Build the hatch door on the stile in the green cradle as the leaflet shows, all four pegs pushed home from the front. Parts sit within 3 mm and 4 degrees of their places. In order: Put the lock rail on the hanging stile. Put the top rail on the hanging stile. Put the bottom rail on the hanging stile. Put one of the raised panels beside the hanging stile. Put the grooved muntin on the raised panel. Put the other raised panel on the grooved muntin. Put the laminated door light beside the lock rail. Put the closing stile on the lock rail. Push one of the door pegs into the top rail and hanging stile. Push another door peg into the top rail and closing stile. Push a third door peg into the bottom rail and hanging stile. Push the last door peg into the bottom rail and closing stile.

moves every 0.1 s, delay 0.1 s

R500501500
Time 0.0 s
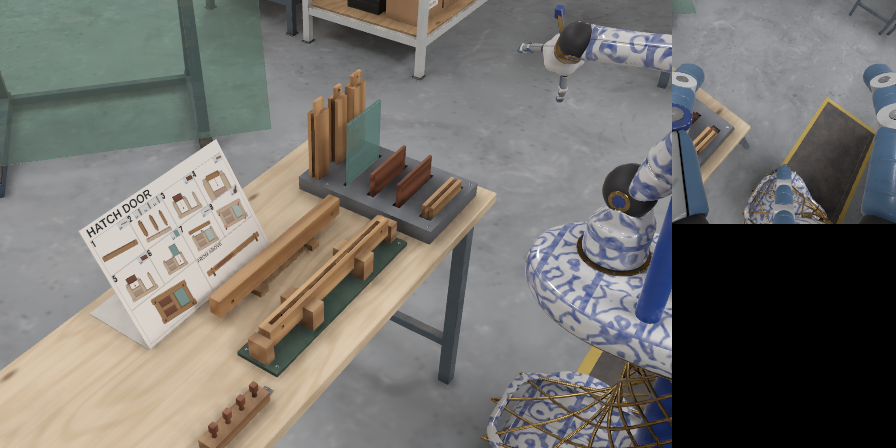C539 R623725666509560579592525471142t500418647i571541647m429541647e678682562

Rt500506500i495497500m505497500
R500500500t500512500i490494500m510494500
Rt500511500i490494500m510494500
Rt500509499i491495499m509495499
Rt500506500i491495500m509495500
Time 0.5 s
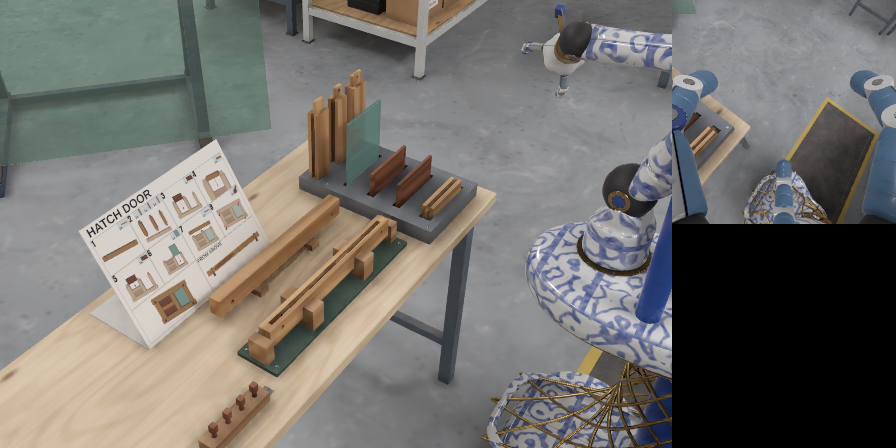C539 R623724666509560579592525471121t500431647i559534647m441534647e678682562

Rt500505500i490495500m510495500
Rt500506500i490494500m510494500
Rt500507500i490494500m510494500
Rt500508500i490494500m510494500
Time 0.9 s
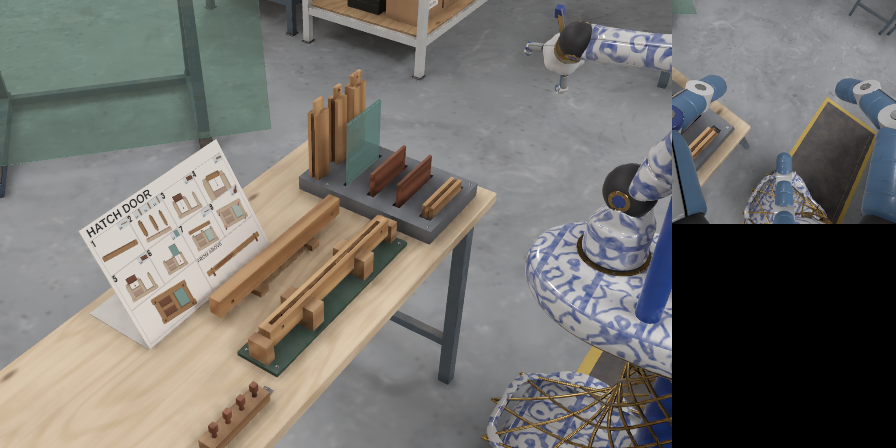C539 R623724666509560579592525471098t500439647i547527647m453527647e678682562

R500502500t500508500i490494500m510494500
Rt500508500i490494500m510494500
Rt500508500i495497500m505497500
Rt500508500i496497500m504497500
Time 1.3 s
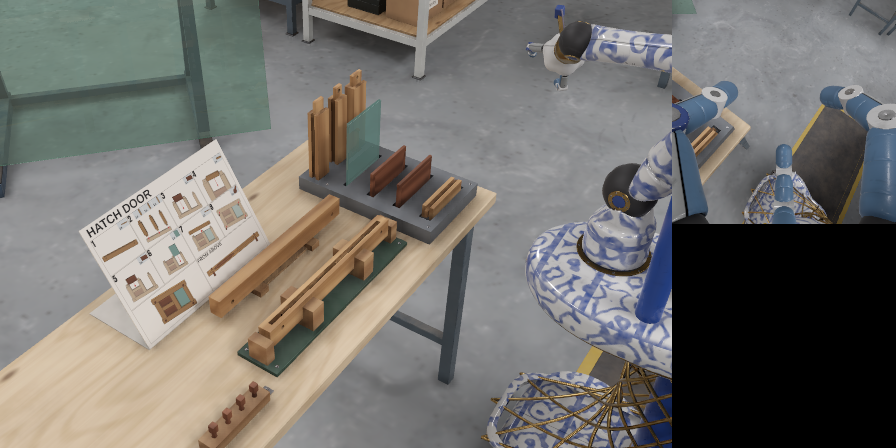C539 R623725666509560579592525471074t500449647i537521647m463521647e678682562

Rt500511500i496498500m504498500
Rt500501500i498499500m502499500
Rt500511498i484491496m516491496 B502501500
Rt500504500i499499500m501499500 B508505500
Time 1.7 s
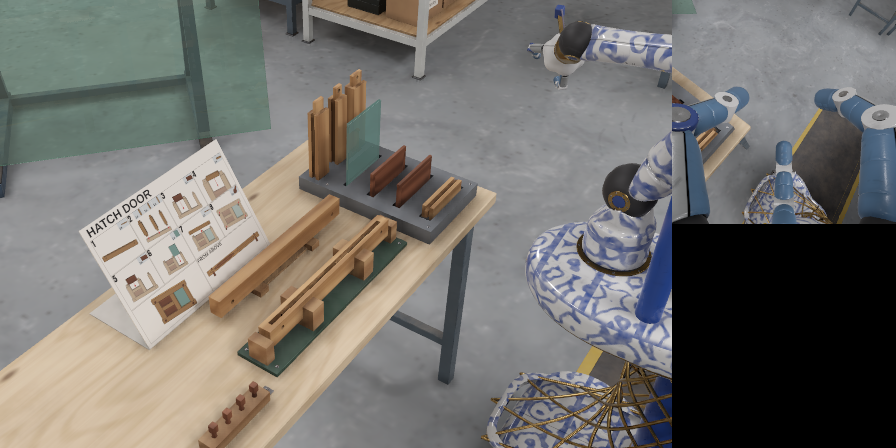C539 R622724666509560579592525471061t500457646i531518646m469518646e678682562

Rt500505500 B516510500
B524515500
B530519500
Ri501501500m499501500 B536522500
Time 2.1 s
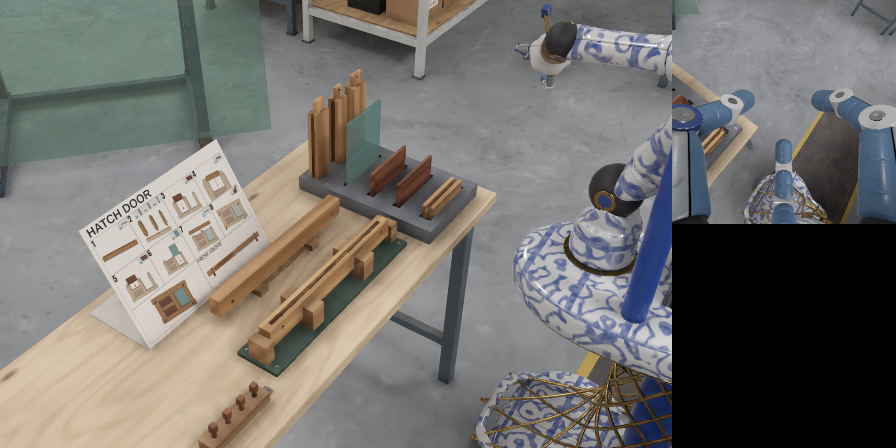C539 R611725666509560579592525471059t500462646i532518647m468518647e667682562

B542525499
B546528500
B548530500
B550530500
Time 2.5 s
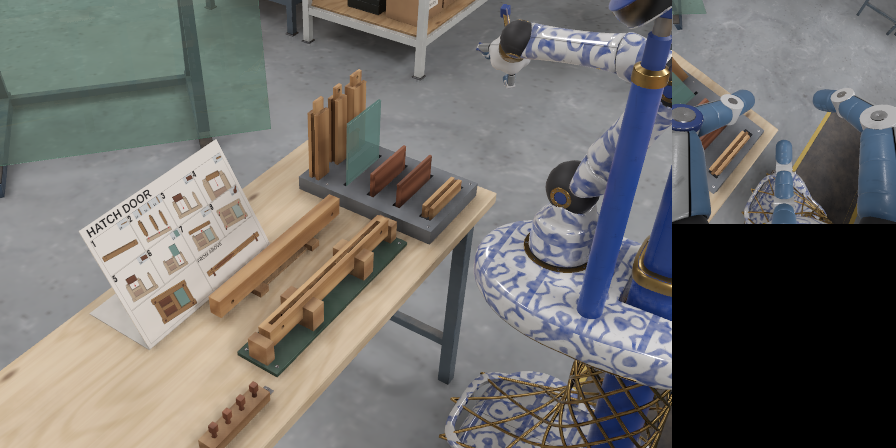C539 R586726670510561579593524470060t500462646i533519647m467519647e647683562

B549532501
B547529500
B545527500
R502499497 B542525500
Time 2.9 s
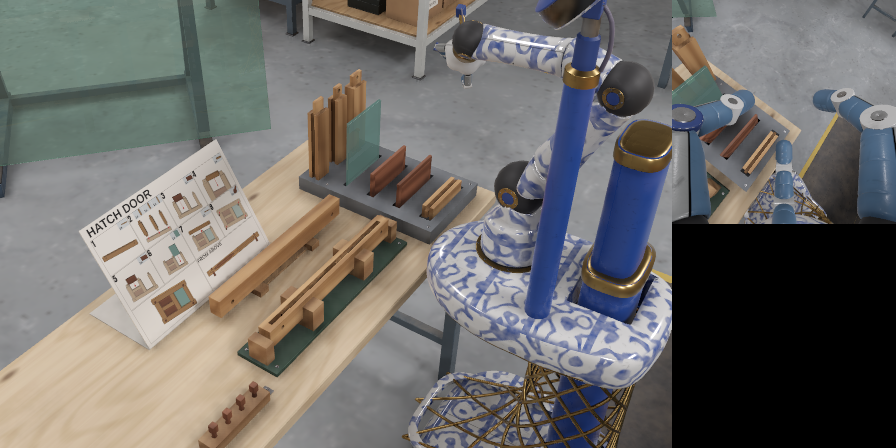C539 R564725667509560579592525471060t500462646i533519647m467519647e625685560

B536522499
B529518499
B522513500
B514508500
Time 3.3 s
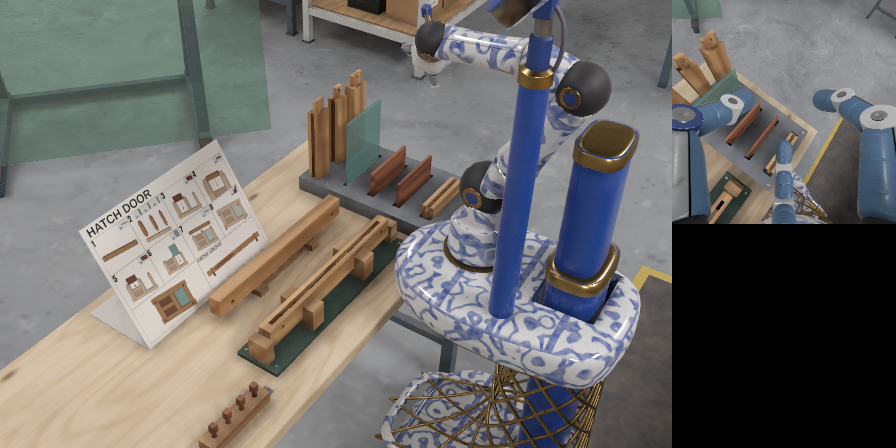C539 R550725668509560579592525471060t500462646i533519647m467519647e610685561

B506504500
hold
hold
hold
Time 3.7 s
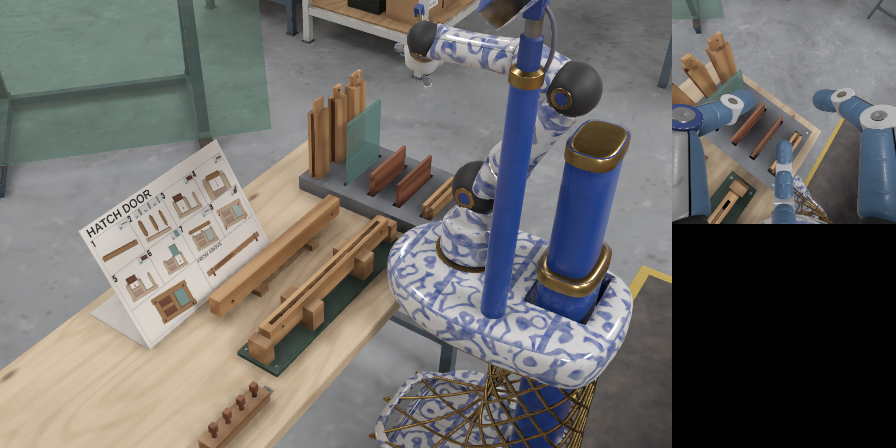C539 R548725668509560579592525471060t500462646i533519647m467519647e608685561

R501501499
R500500501501499500500
R496496506502496498500
R490490513505493495500
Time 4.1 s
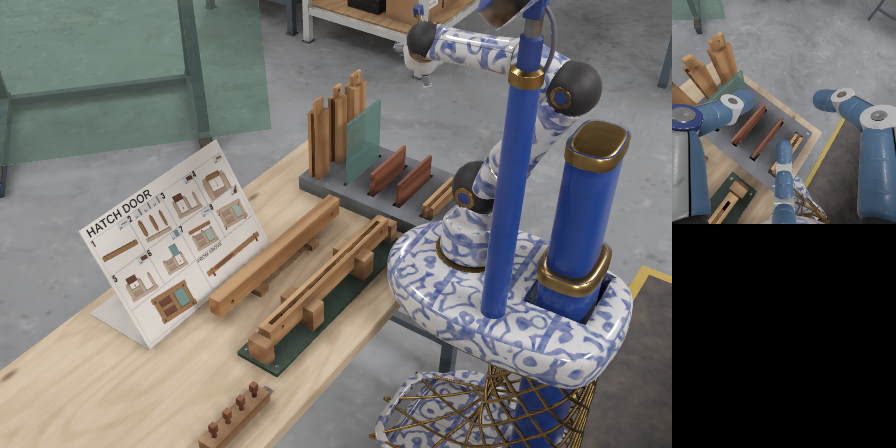C539 R547724669508559580593524473060t500462646i533519647m467519647e608684561

R483485520508489493500
R475481527510485491500
R467477531513480487500
R458475533515476484500e467482536
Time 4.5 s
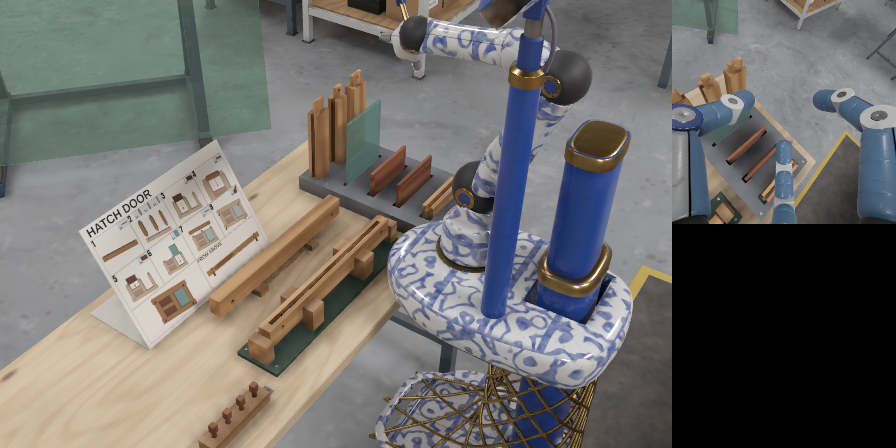C539 R536716681498547588599513496060t500462646i533519647m467519647e602680567

R449475532517472480500e464482540
R439477530519469476500e459483541
R430483525520465472500e454486542
R423493518521462468500e449489543
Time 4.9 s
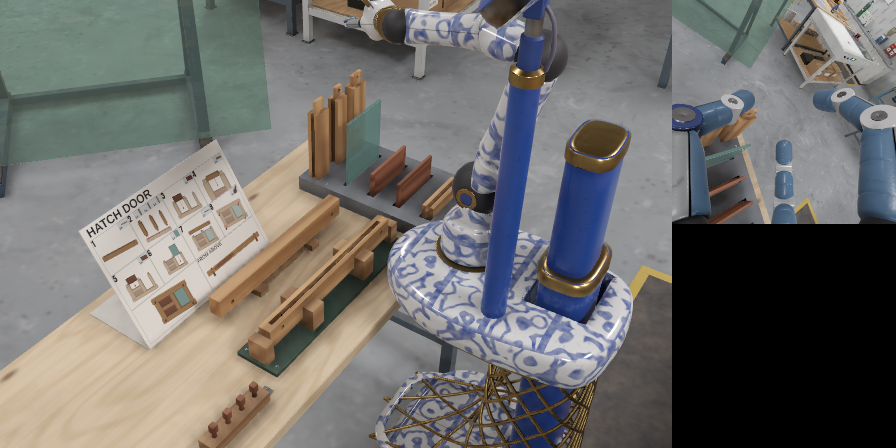C539 R509707694471531591589475537060t500462646i533519647m467519647e592675580

R419506510522459463500e445492543
R419523500521456459500
R424542491520454454500
R435558484521452449500
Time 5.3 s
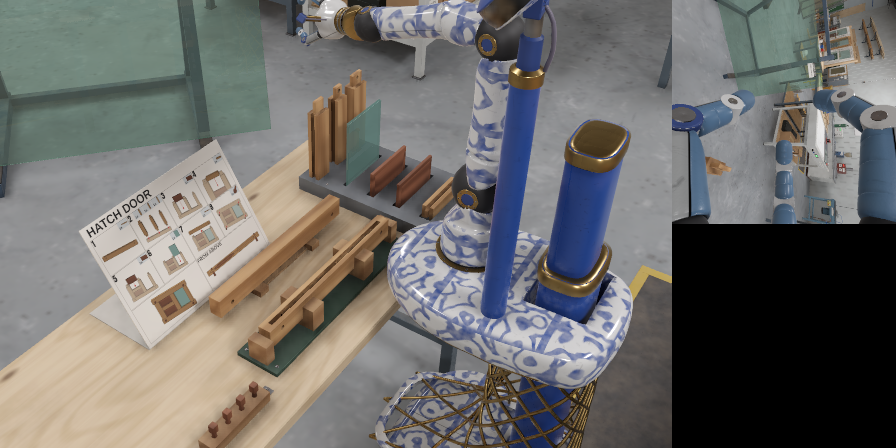C539 R474717694438534570525423559060t500462646i533519647m467519647e575673593

R448568478523448444500
R464566476527443440500
R481551480530441443500
R495533486529442451500e453519528
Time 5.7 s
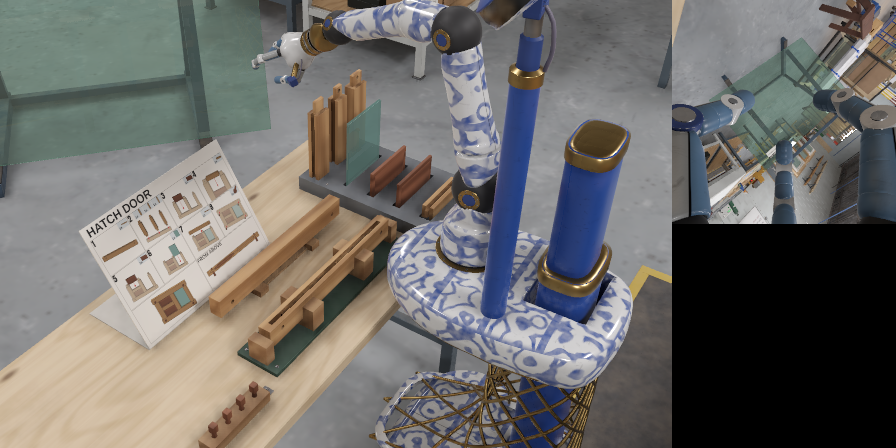C539 R457743685438569537427432504060t500462646i533519647m467519647e557677604

R504520492526445458500
R509514497523447462500
R516510502520450464500
R521507506516453465500
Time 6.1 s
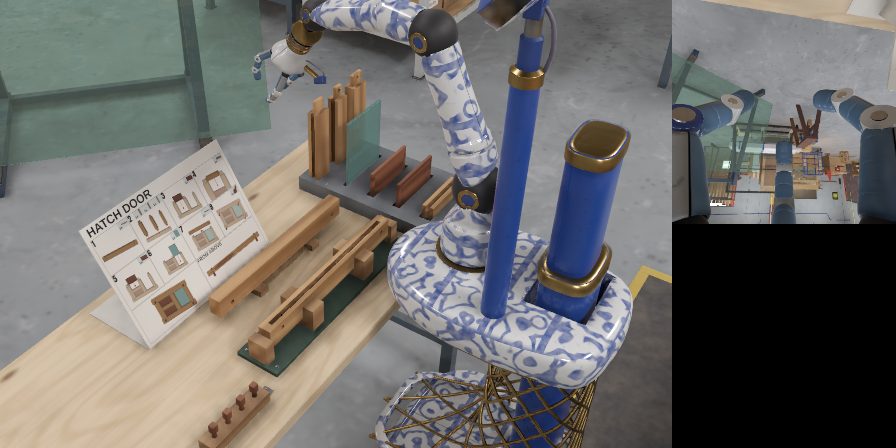C539 R461751683461589524432490427060t500462646i533519647m467519647e549681610

R524504508513456467500
R526502510510460470500
R528499512507464472500
R527496512504468474500
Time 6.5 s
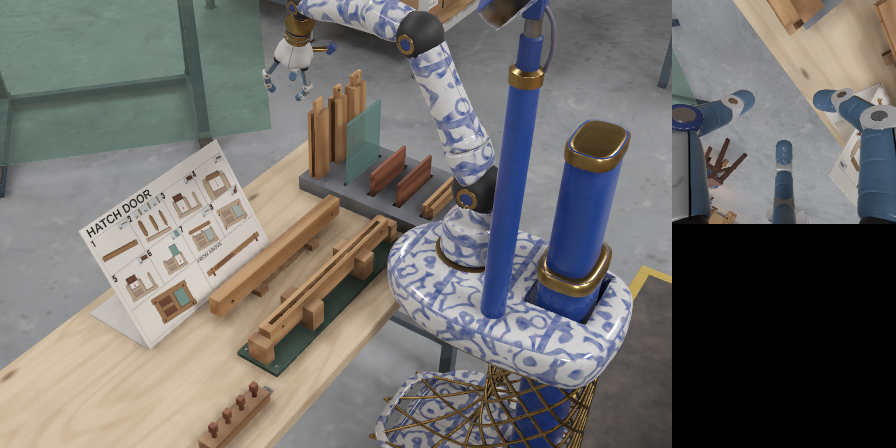C539 R472752688489597523490522403060t500462646i533519647m467519647e544685615

R525495511502473477500
R523494509501477480500e479521524
R521494507500481483500e481521524
R518495506499486486500
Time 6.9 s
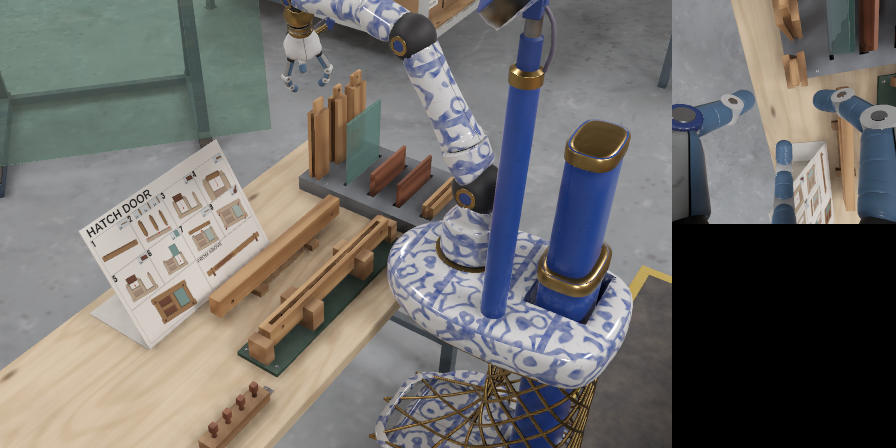C539 R482749692509597524531520407060t500462646i533519647m467519647e542687620

R514496504499490490500
R510498502499493493500
R506499500
hold
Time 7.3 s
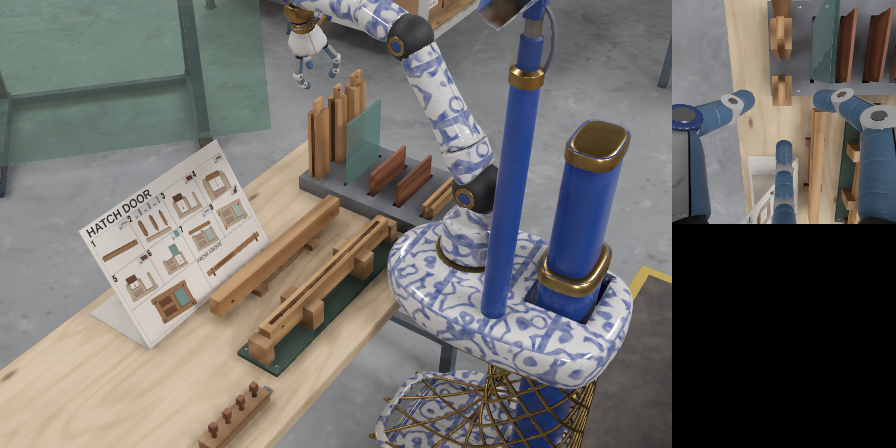C539 R486748694517596524543515411060t500462646i533519647m467519647e541689621

hold
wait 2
R503500498
hold
hold
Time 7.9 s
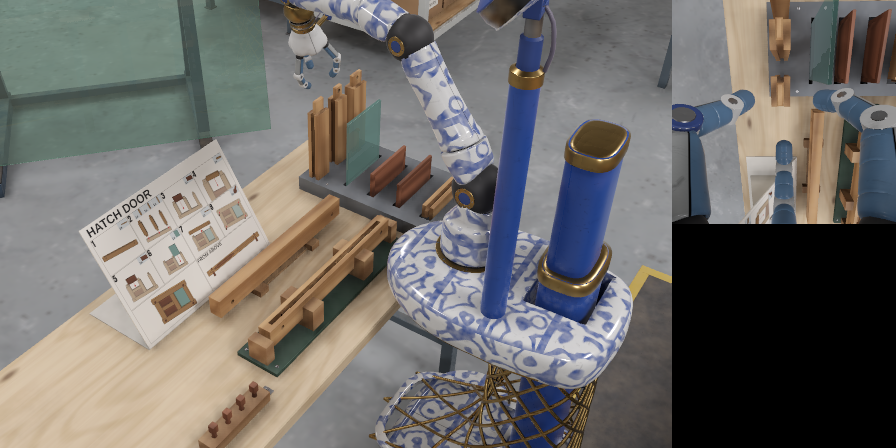C539 R486747694517595524543515411060t500462646i533519647m467519647e541688621

hold
R502510500t500504500i496498500m504498500
R502520502t500503500i496498499m504498499
R502531503500499500500t500507499i491495498m509495498
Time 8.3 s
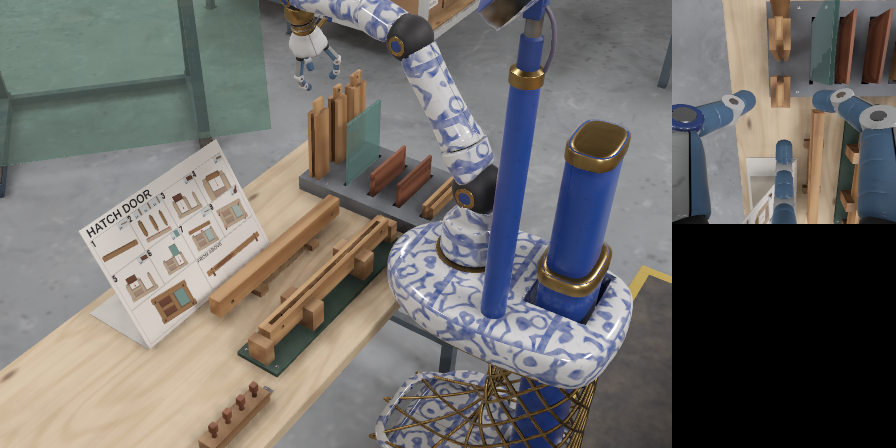C539 R486751695517595524543515411054t500465646i530518647m470518647e541689622

R502539504t500501500i499499500m501499500
R501541503t500504499i495497499m505497499
R501538502500500500500t500499501i502501501m498501501
R502535500
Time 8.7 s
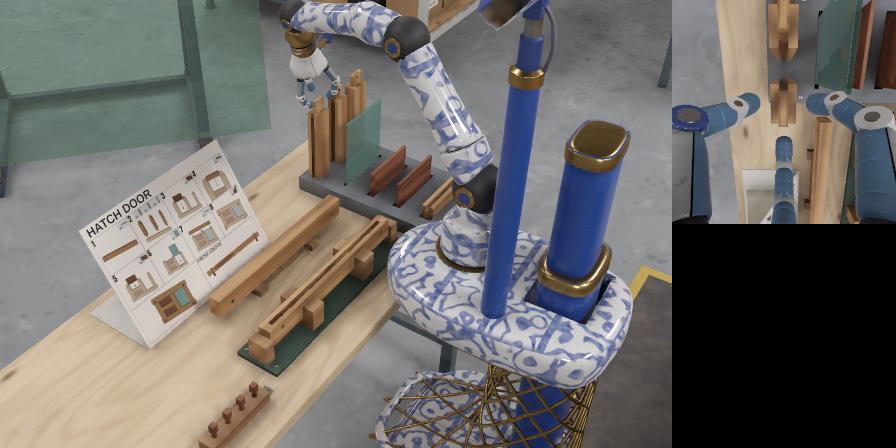C539 R486767696518595524544514411045t500468646i526515646m474515646e539691624

R502533499
R502526499
R502519499t500503500i498499500m502499500
R502511499t500506500i496497500m504498500
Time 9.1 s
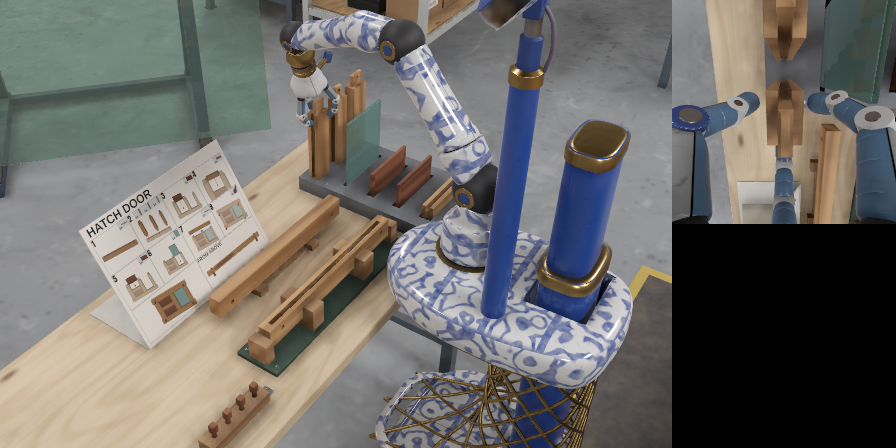C539 R486779697518595524544514411049t500467647i528516647m472516647e537693626

hold
R502501498t500506500i496498500m504498500
R502501499t500506500i496498500m504497500
R502502499t500506500i496498500m500499500
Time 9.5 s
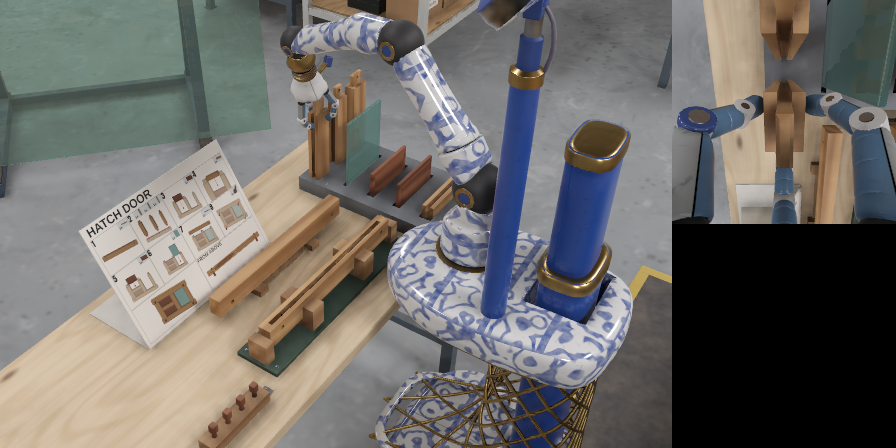C539 R486780697517595524544514411038t500474647i524514647m476514647e537693626

Rt500502499i499499499m501499499
R502502499t500505497i493495497m507496497
Rt500510495i488492494m513493494
Rt500513495i485490493m515491494
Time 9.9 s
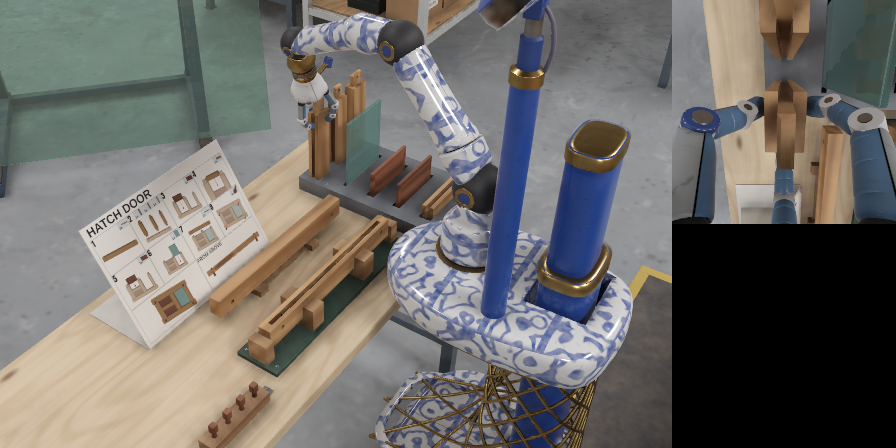C539 R486781697518595524544514411034t500476646i522513646m478513645e537693626

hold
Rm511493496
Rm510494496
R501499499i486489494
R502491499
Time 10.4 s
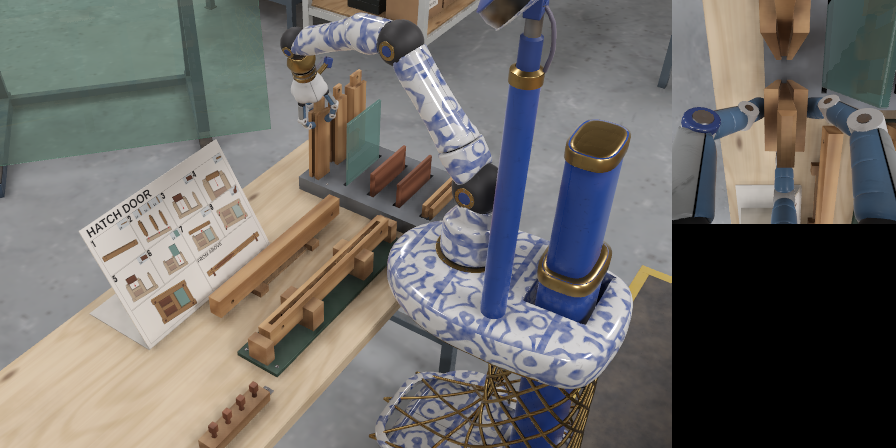C539 R486781697517596524544514411032t500477646i521514646m480512645e537693626

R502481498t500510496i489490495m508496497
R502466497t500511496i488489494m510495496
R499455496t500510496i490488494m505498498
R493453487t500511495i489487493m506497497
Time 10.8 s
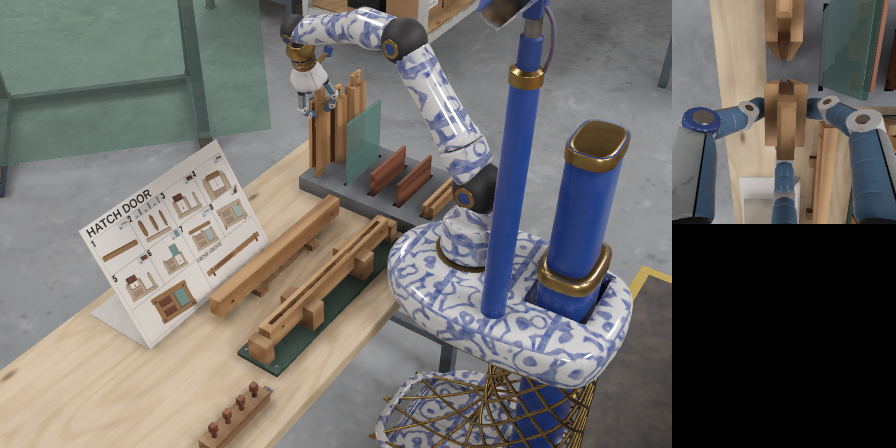C539 R485768696517596524544515411030t500477646i521514646m483511644e539691624

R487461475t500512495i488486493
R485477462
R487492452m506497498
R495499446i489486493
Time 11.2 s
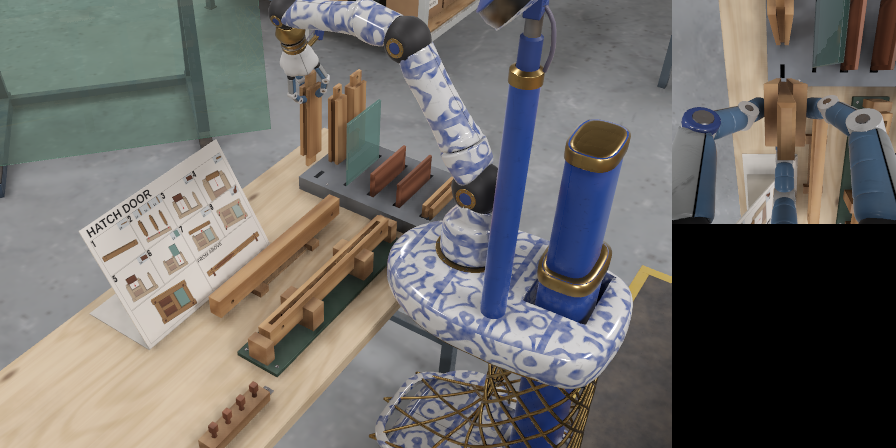C539 R479757682517595524544515411029t500477646i521513646m483511644e540687617

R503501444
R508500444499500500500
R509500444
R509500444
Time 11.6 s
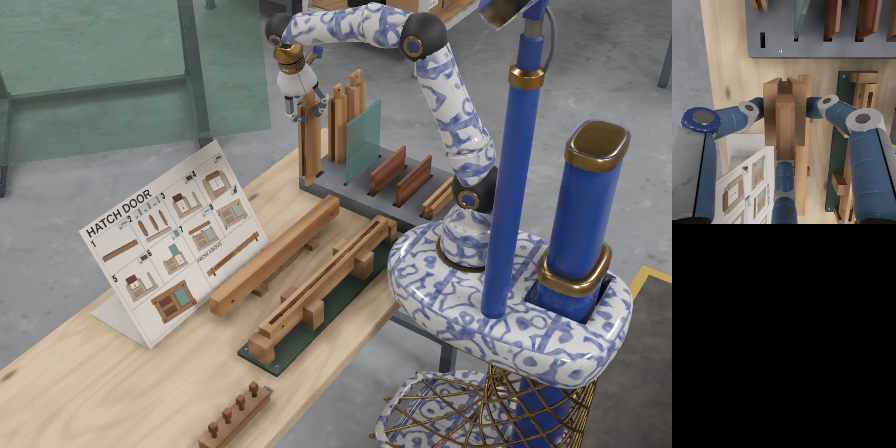C539 R481757658517595525544515411029t500476646i521513646m483511645e548680605

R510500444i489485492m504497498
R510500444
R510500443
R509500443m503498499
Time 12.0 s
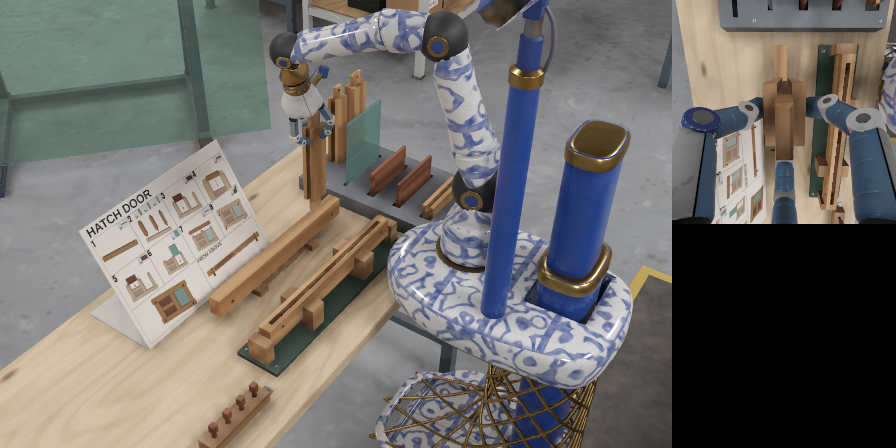C539 R485757635517595525544515412030t500476646i522513646m483511645e556676597

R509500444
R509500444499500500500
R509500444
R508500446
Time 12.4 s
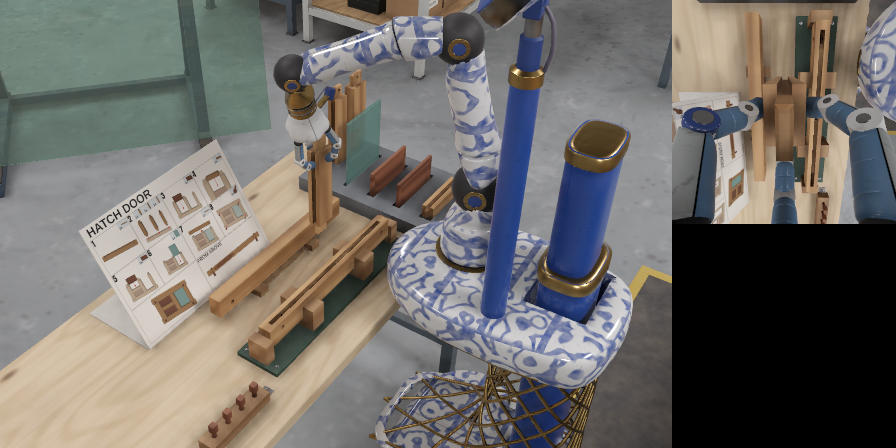C539 R489757612517595525544515412030t500476646i521513646m483511645e562675591

R507501451
R506501464
R505500477t501512495m502498499
R503500489
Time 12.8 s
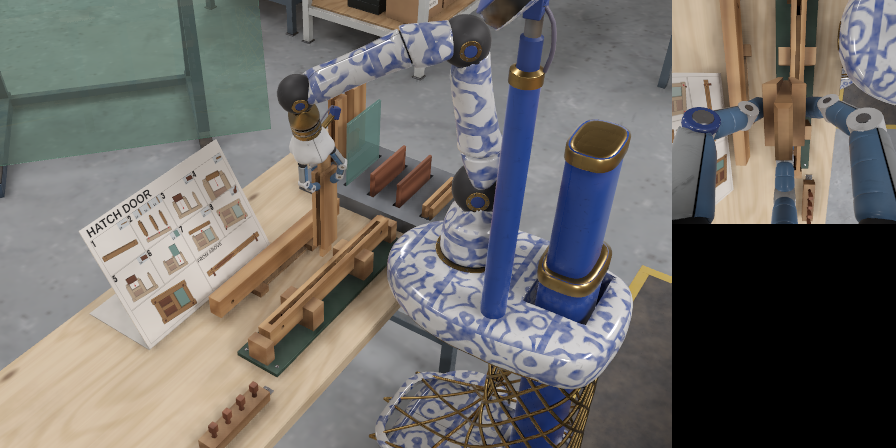C539 R491757596517595525544515412030t500476646i521513646m483511645e563674589

R501500495
hold
hold
R505502494t501512495m501498500
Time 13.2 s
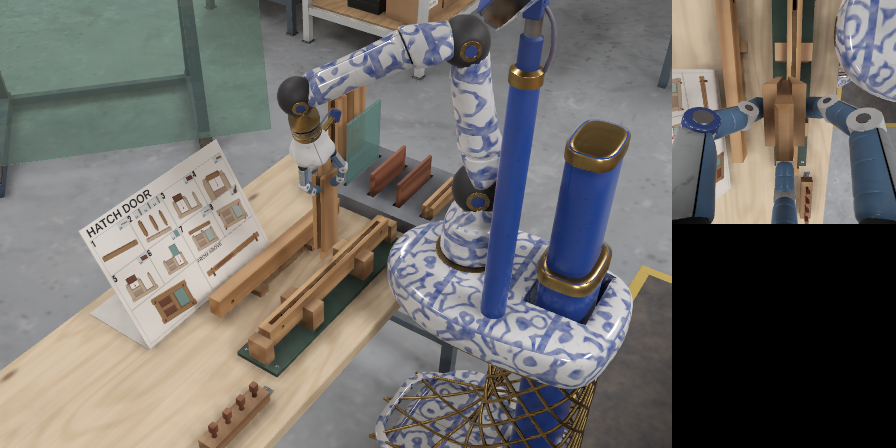C539 R491757595517595524544515411030t500476646i521513646m483511645e563675589

R509504490500501500500
R509506489
R506508492
R504509495
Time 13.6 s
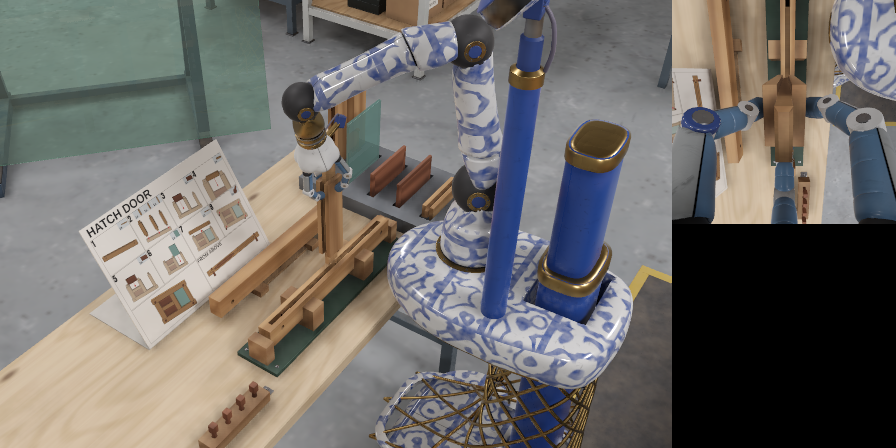C539 R494760592518595524543515411030t500476646i521513646m483511645e564674588

R502507498
R501504499
hold
hold
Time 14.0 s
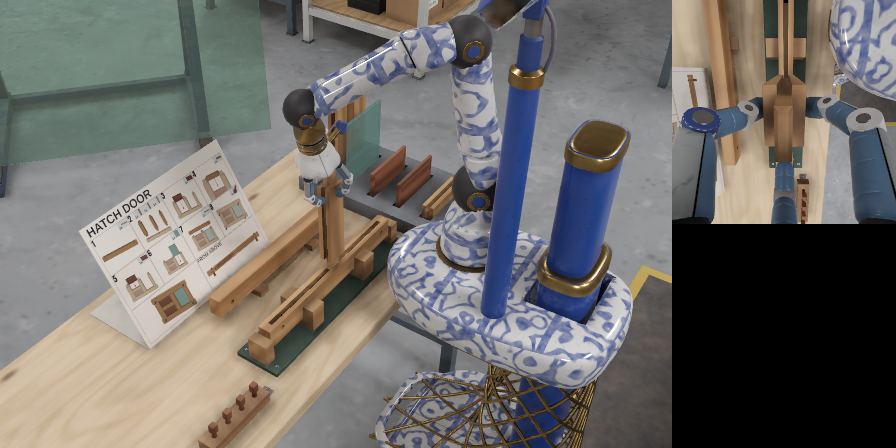C539 R494762592518595524543514411030t500476646i521513646m483511645e564674588

hold
R503500498500500501500
R504500498500500502500
R504501498
R502503498500500501500
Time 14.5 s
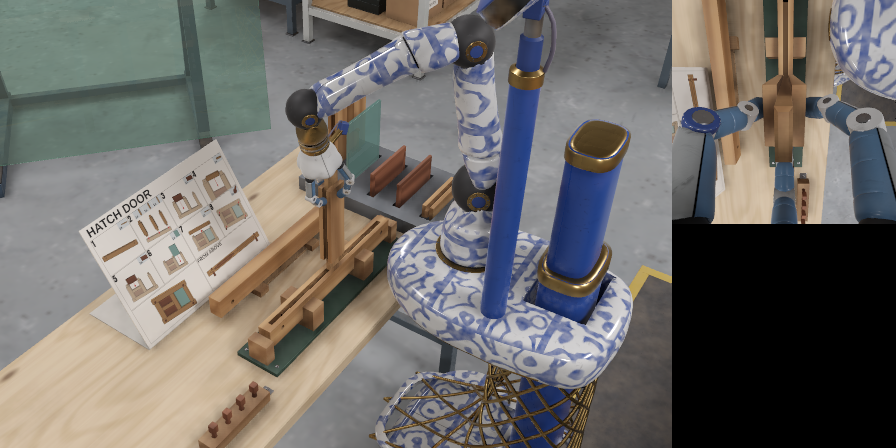C539 R495762591516596524543515411030t500476646i521513646m483511645e565674588

R501507498
R502509498
R502511499
R501512499
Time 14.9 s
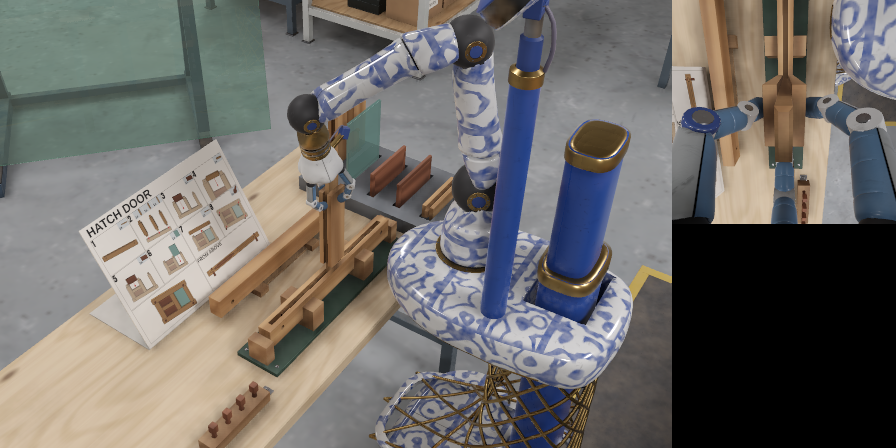C539 R495766591516596524543515411030t500476646i521513646m483511645e564674588

R501511499
R501508499
R502504499
hold
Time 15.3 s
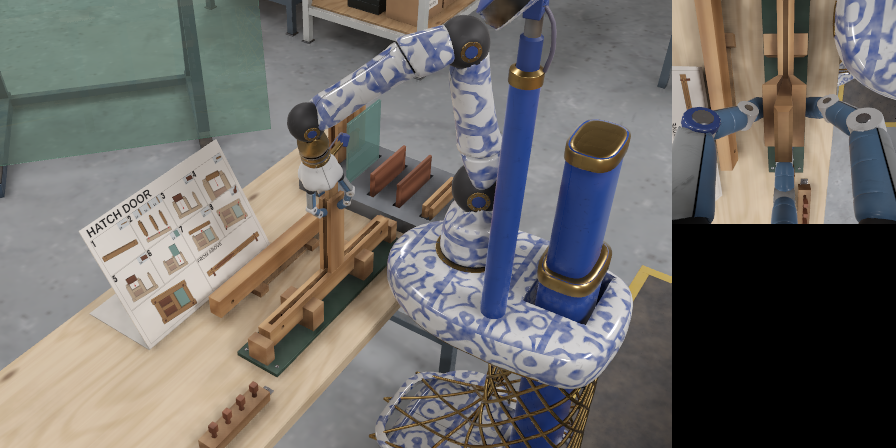C539 R495769591516596524543515411030t500476646i521513646m483511645e563675588

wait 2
Rt500506498i494493497m500499500
Rt500501500i499500500m501500500
Rt500499500i501500500m499501500
Rt500499500i501500500m498501500
Rt500498500i502500500m497501500
Rt500497500i502501500m497501500
Rt500493500i507503500m492504501
Ri506503500m492504501
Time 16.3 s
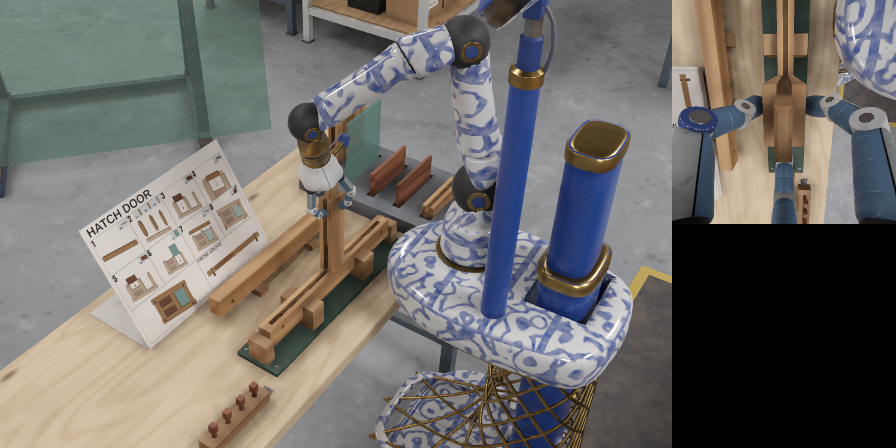C539 R495769591516596524543515411037t500472647i524515646m480512645e563675588

Ri503501500
hold
Rm498501500
hold
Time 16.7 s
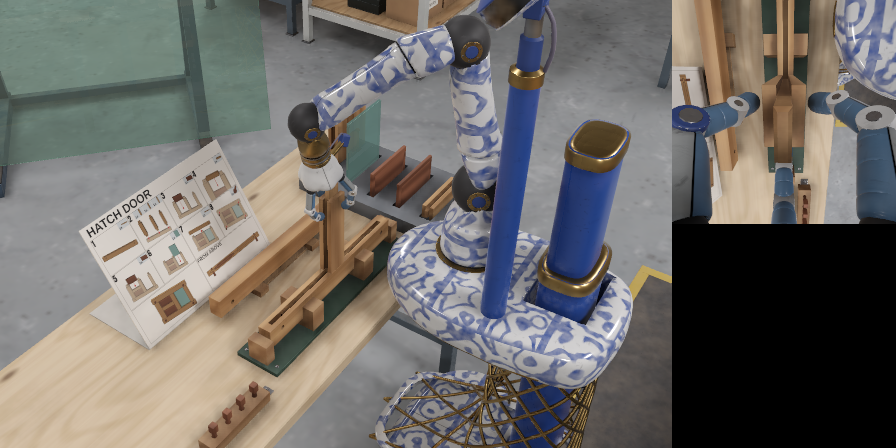C539 R495769591516596524543515411049t500467647i528516646m472516646e563675588

hold
R501491499t500497499i503502500m497502500
R501480499
R502465499t500498500
R502456501t500497500i503502500m497502500
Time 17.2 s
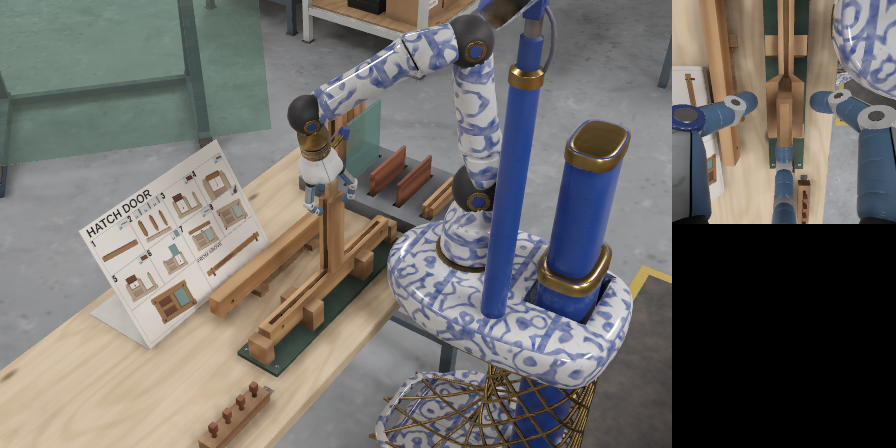C539 R495761591515596524543515411055t500464646i531518646m469518646e566674588

R502457514i502501500
R502465529
R503481544
R504495552
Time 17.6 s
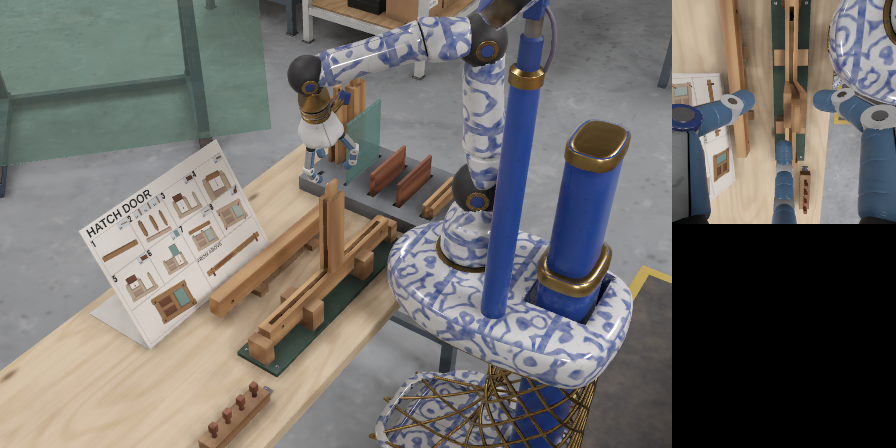C539 R495746603515596523543515411060t500462646i533519646m467519646e571674588

R504502555501500499500
R504503556
R504503556
R504503556502500500500
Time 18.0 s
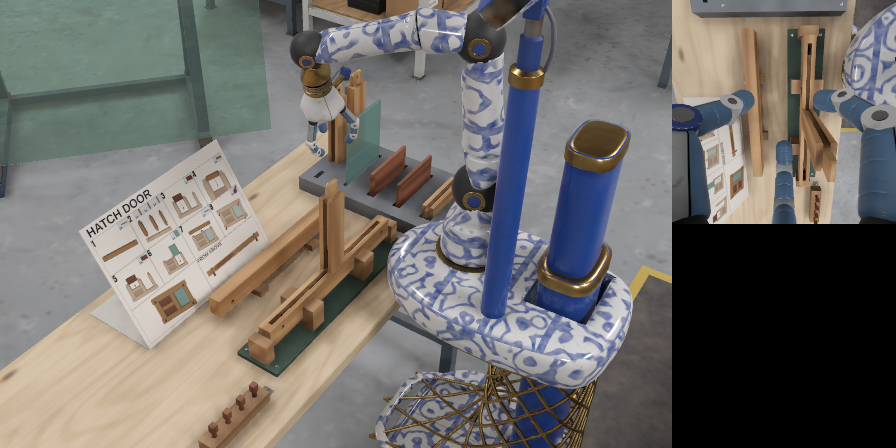C539 R496747626516596523543514411060t500462646i533519646m467519646e569674591

R504503556
R504503556502499499500
R504503556
R504503556
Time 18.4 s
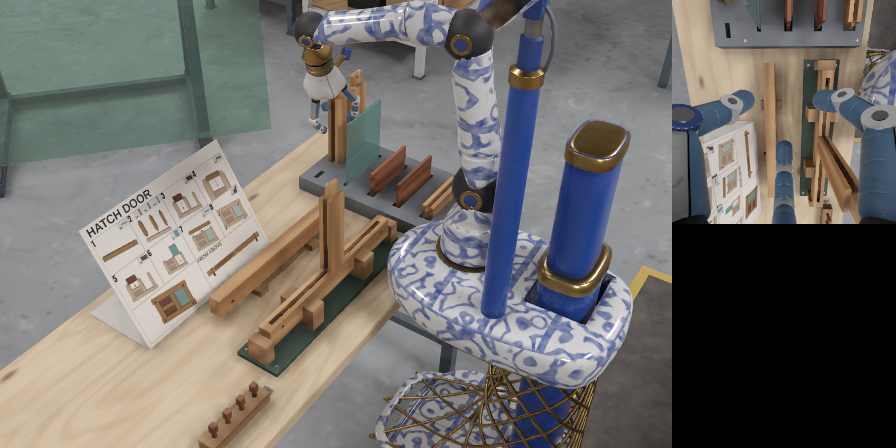C539 R497748650517595524544514411060t500462646i533519646m467519646e563675596

R504503556
R504503556
R504503556502500499500
R504503556
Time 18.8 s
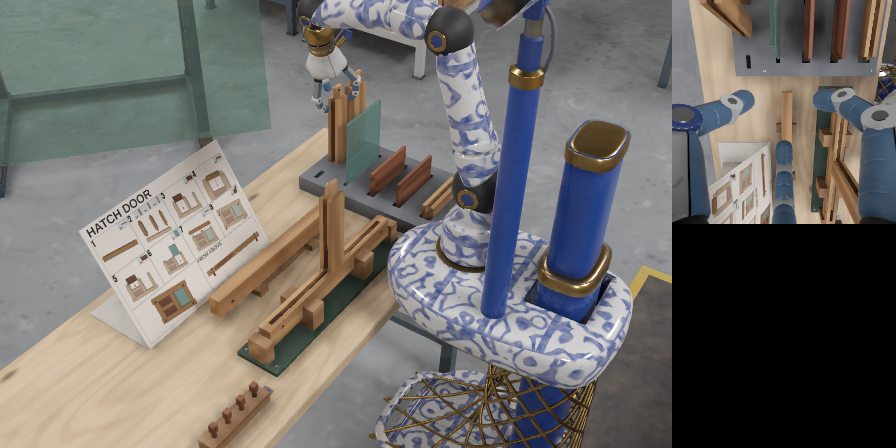C539 R497748674518595524544514411060t500462646i533519646m467519646e555678606

R503503556e461524540
R504503556
R503504555
R504506554502499499500
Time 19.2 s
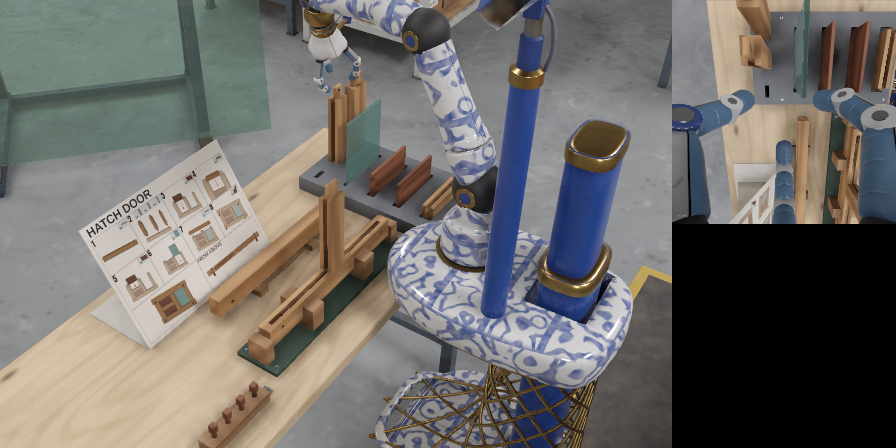C539 R498749698518595524544514411060t500462646i533519646m467519646e546685619

R504514547
R504521537
R503522521
R502519507
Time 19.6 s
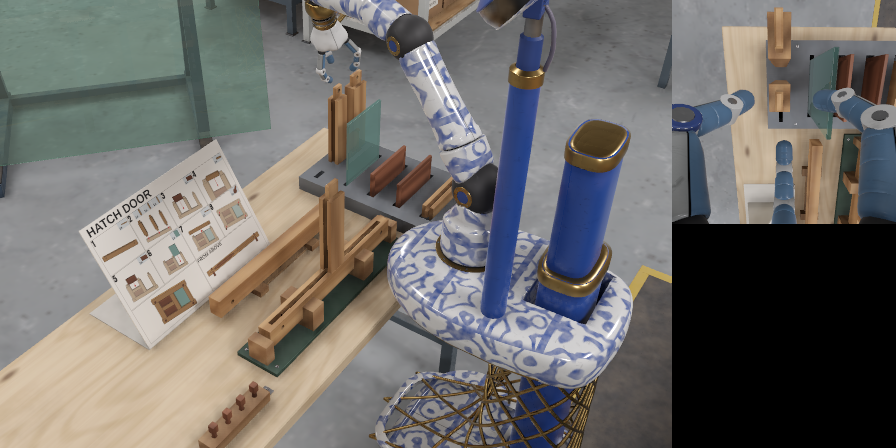C539 R499756714519595525544514411060t500462646i533519646m467519646e541693630

R501512500
hold
hold
hold
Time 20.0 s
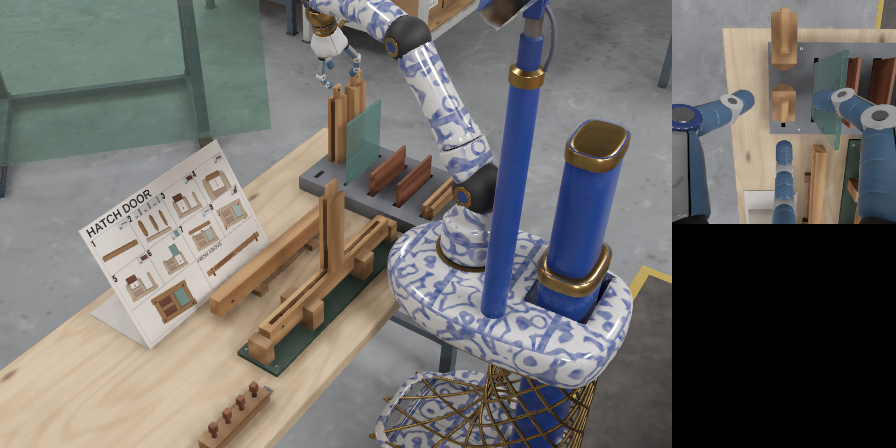C539 R498759715519595526544515412060t500462646i533519646m467519646e541693631

R502508498t500502500i498499500m502499500
R502517498500501501500t500504500i496498500m504498500
R501526498
R502530498t500502500
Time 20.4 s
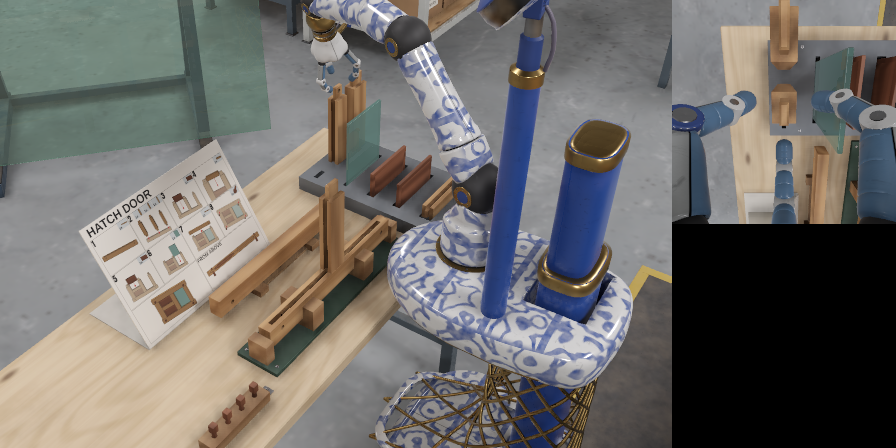C539 R498765715518595526543516411054t500465646i530517646m470518646e540694631

R502532498t500506499i492496498m508495498
R502531498t500501500i499499500m501499500
R502525499t500505499i494496498m506496498
R502518499t500500501i500500501m500500501
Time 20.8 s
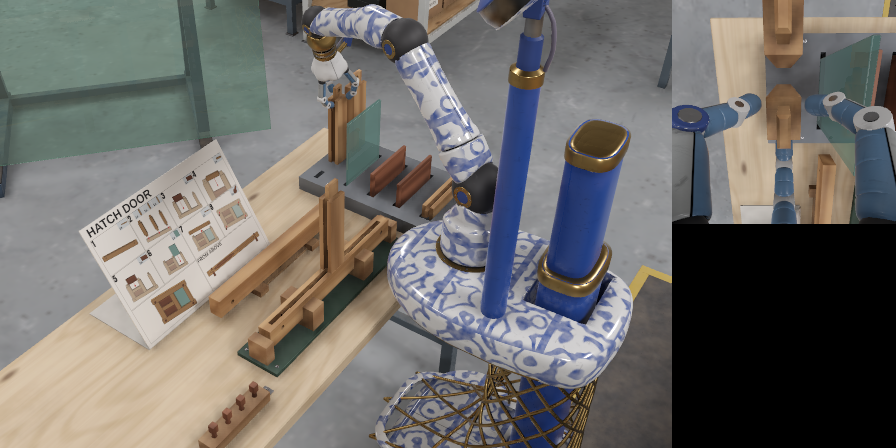C539 R498777715519595526543515411045t500468646i526515646m474515646e539696632

R502510499t500503501i498499501m502499501
Rt500503501i498499501m502499501
R502501499t500504500
R502501499t500505500i496498500m504498500
